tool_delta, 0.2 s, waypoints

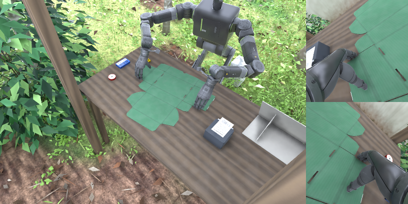R -63 1072 1158, 17 98 8, -57 17 -80, 96, tips 15 -12 123, 21 106 124, 4 106 125, -13 107 122, -28 103 103. L 299 1072 901, 2 98 19, 57 -16 80, 96, tips 15 12 123, 21 -106 124, 4 -106 125, -13 -107 122, -28 -104 102. Base. Camera 1898, -1 77 64, 100 1 0

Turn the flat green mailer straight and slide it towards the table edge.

R500500502501500500500t500501500i500500501m501502500r500499500l500501500 L500500502499500500500t500500500m500500501 B500500500
